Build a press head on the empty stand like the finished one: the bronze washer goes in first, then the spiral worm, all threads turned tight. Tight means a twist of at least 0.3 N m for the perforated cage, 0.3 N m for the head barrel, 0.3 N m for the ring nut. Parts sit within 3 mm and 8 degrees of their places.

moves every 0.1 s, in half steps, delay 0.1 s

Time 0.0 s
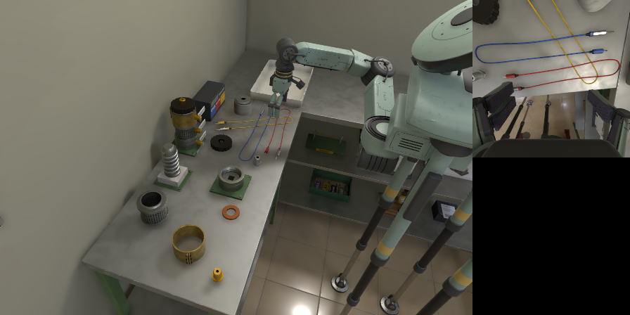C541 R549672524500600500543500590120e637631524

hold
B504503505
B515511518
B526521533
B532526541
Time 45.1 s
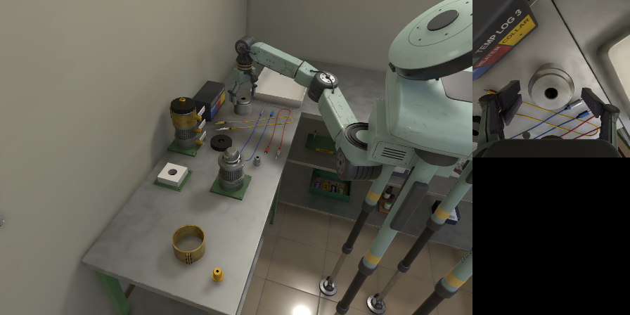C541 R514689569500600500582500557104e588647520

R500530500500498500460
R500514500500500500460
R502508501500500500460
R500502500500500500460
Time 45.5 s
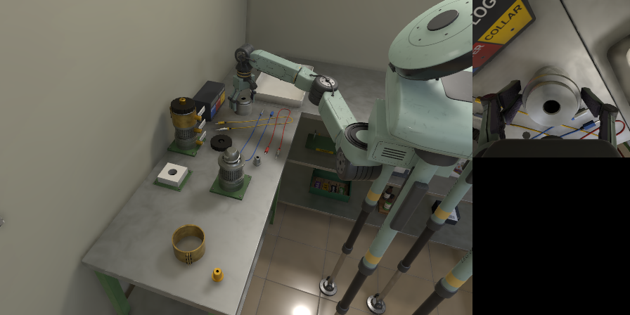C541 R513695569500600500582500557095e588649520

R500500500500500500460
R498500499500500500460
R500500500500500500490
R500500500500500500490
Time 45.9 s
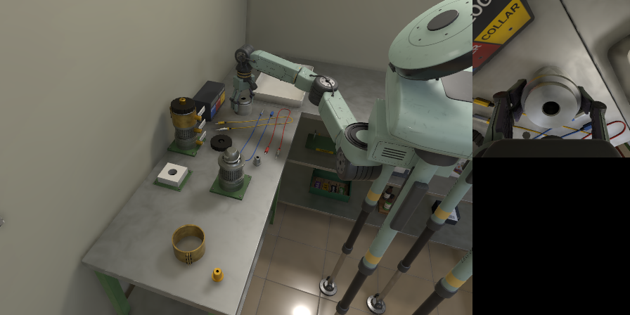C541 R514696569500600500582500557084e588649520

R500500500500500500490
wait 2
R498490499
R498478499
R498458499
R499436497502498501500
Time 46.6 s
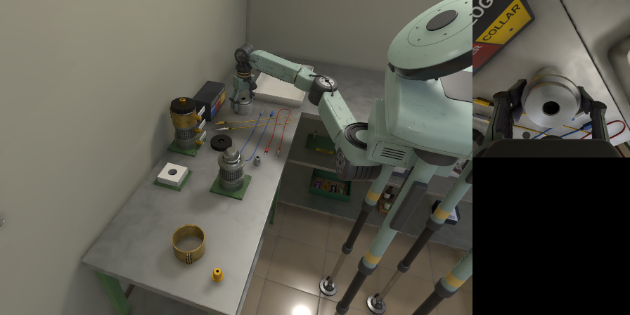C541 R513694569500600500582500557084e588648520

R500420487502490501500
R499416470500482500500
R495412448500474500500
R493400429500470500500
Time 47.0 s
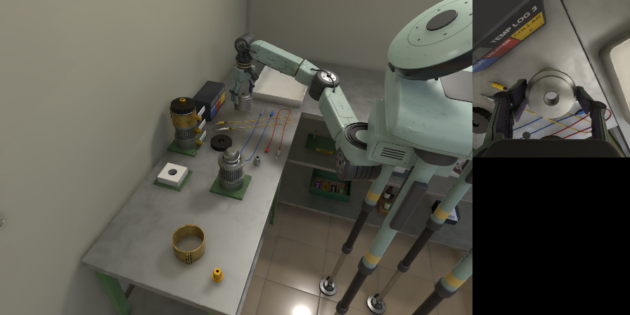C541 R513679563500600500575500567084e588641518

R492406413500466500500
R490418403500464500500
R489432396500464500500
R490436394498464499500
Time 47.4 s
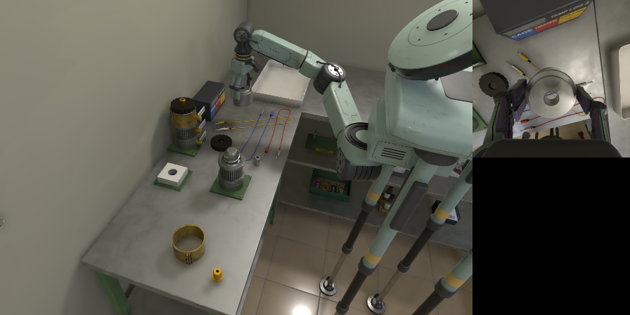C541 R510664544500600501556499583084e591633517

R490440390497464501500
R489446387497464501500
R489450387500464500500
R489456387500466500500
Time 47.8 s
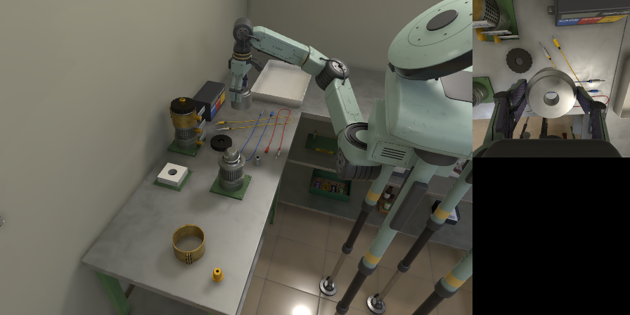C541 R508655522500600501533499595084e591629515

R489458383498464499500
R490462386498464499500
R489464383498464499500
R489468383500464500500
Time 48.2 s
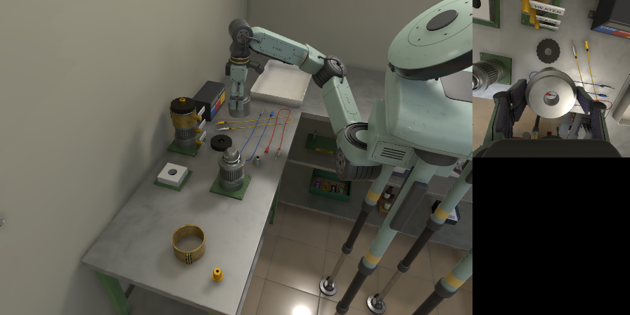C541 R506649501500600501510499599084e588627514

R488472382499464502500
R489476380497464501500e453486483
R489482383498466499500e450484479
R489488383498466499500e446484478
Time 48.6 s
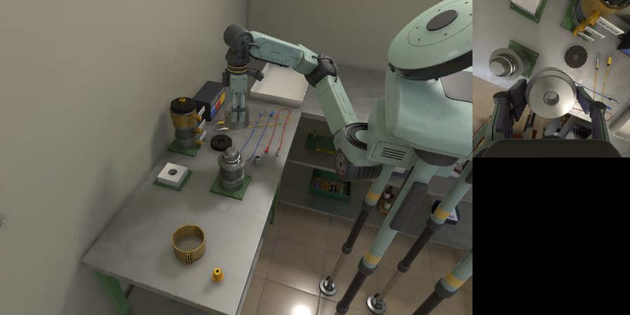C541 R504646474500600501482499598084e577623510

R490494390500466500500e446488478
R492498404500470500500e451492478
R493500425498476499500e458496481
R494502441498482499500e467498486
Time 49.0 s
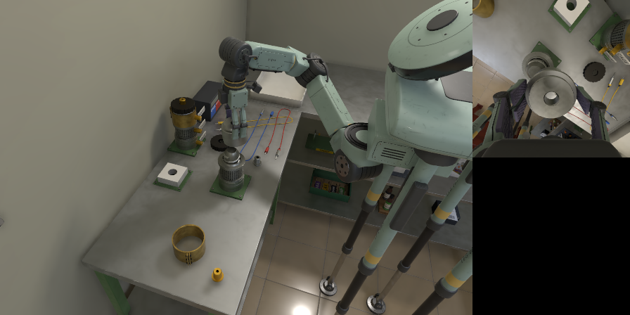C541 R502647454500600501461499592084e567622506

R495500462500488500500e479498489
R499498475500492500500e487500494
R500494487e493500496
R501492494e496498498
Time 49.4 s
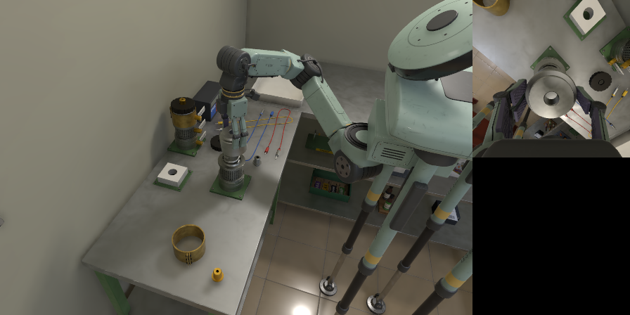C541 R501649448500600500455500589084e563622504

R501490498500500500500e501496498
Re501496498
hold
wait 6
R503488499499500502500
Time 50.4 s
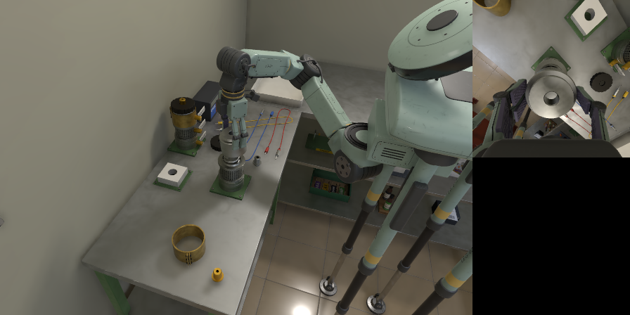C541 R501649447500600500455500589084e563622504

R503486499498500504500
R501484498499500506500
R501484498499500506500
R501486498497500505500
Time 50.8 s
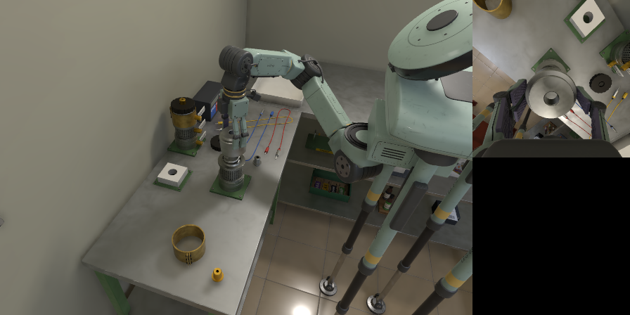C541 R501649447496600499455499589084e564622505

R502486501497500505500
R502486501498500508500
R502486501498500508500
R501486498497500505500
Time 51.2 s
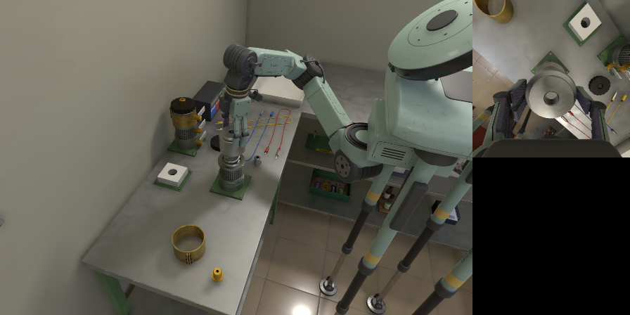C541 R501648447491600498455498589084e566623506

R501486498497500505500
hold
hold
hold
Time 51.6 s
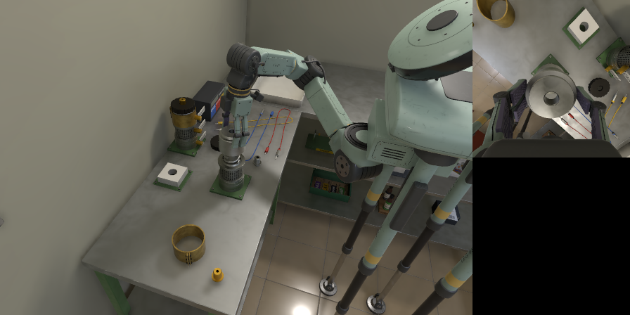C541 R501648447489599496455498589084e567624507

R502498501
R500510500
R500526500e504514509
R501534498e506516510
R502530501e506516510
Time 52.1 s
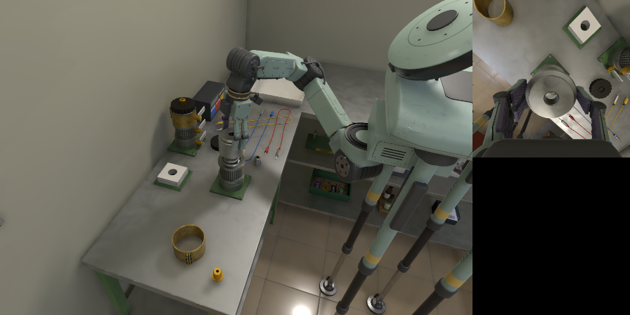C541 R501653447489599496455498589084e567627509

R503520499e504510506
R503512499e502508505
R503508499e503504504
R501510503e503506504
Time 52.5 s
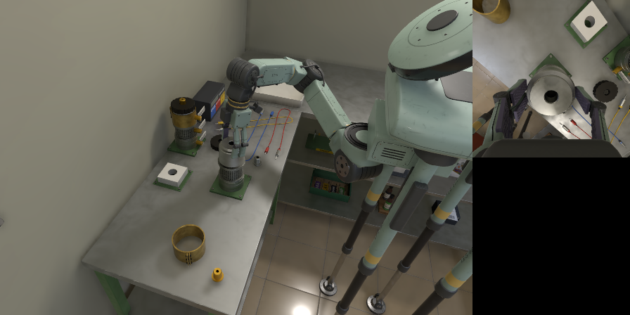C541 R501658447488599496455498589083e567629509

Re503506504
hold
R502512501
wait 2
R501518503501500498516
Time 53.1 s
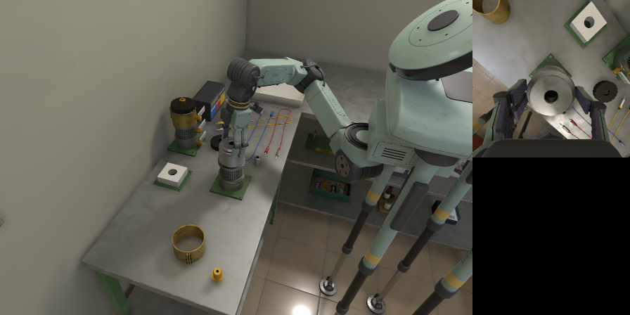C541 R501658447488599496455498589083e567629510

hold
hold
R501498498
R501498498
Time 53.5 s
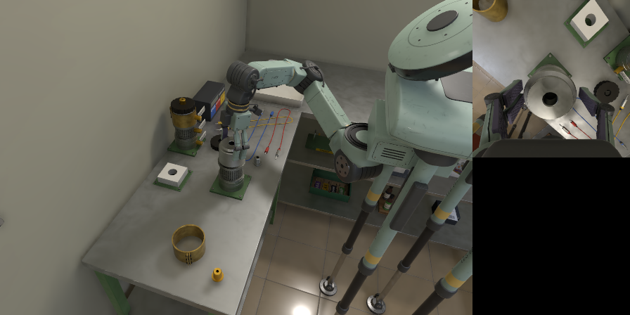C541 R501660447488599496455498589100e568630510

hold
hold
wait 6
R500510500502500492500
R502520501505500485500
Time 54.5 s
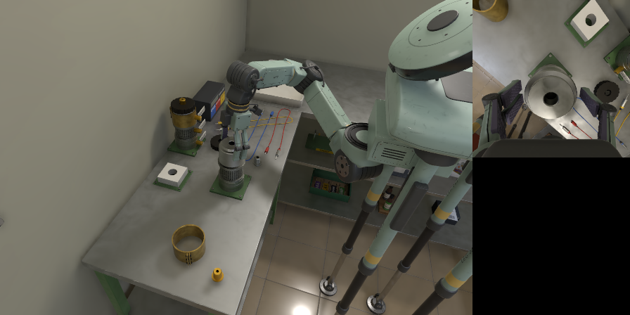C541 R501660447489599497455498589100e567630510

R502522501505500485500
R502516501504500488500
R500508500
R500504500502500496500
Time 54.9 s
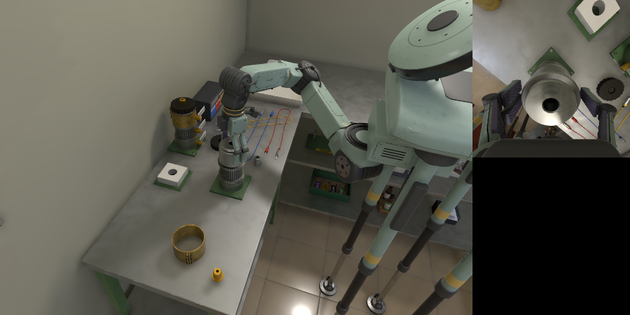C541 R501664447499600499455500589100e563630508

hold
R500502500501500498460
R500500500500500500460
R500500500500500500460
